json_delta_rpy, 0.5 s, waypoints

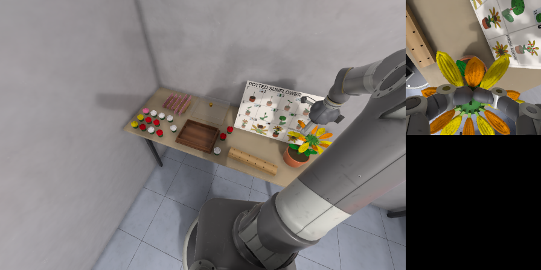R 510 -284 226, 4 -3 -100, 71 -71 5, 0, tips 0 -13 158, 30 111 167, 0 9 160, -30 111 167. Base. Camera 14 165 811, 58 6 -81, 10 -99 0

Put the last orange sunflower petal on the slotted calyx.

{"arm": {"position": {"x": -12.7, "y": -13.3, "z": -8.0}, "rotation": {"roll": 2.0, "pitch": -2.4, "yaw": -0.4}, "thumb": {"thumb_x": 0.0, "thumb_y": 1.8, "thumb_z": -0.9}, "index": {"index_x": 0.0, "index_y": 0.5, "index_z": -0.7}, "middle": {"middle_x": 0.0, "middle_y": -2.5, "middle_z": -1.1}, "ring": {"ring_x": 0.0, "ring_y": -0.3, "ring_z": 0.2}}, "base": {"forward": -0.2, "left": 0.0, "turn_left": 0.1}}
